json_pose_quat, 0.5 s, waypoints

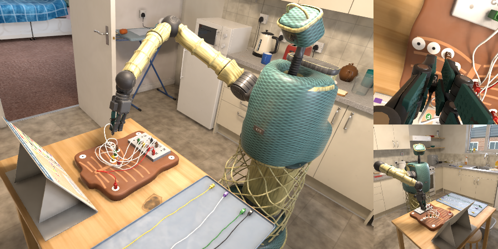R 727 -432 149, 22 3 -97, -12 99 0, 11. Base. Camera 1241 535 846, -61 -60 -51, -75 65 12
{"arm": {"position": [0.727, -0.432, 0.149], "rotation": [0.114, -0.058, 0.992, 0.008], "gripper": 0.011}, "base": [0.000, 0.000, 0.000]}

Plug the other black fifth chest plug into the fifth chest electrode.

{"arm": {"position": [0.730, -0.442, 0.129], "rotation": [0.147, -0.051, 0.988, 0.010], "gripper": 0.000}}
